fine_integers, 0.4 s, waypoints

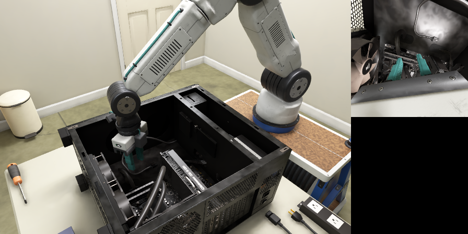R 827 -122 147, -1 8 -100, -89 -45 -3, 38. Camera 1045 389 721, -47 -65 -60, -80 59 -1
82735,-12227,14707,-26209,16029,737,3785

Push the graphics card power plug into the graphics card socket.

81260,-12684,15805,-30198,5433,634,3785
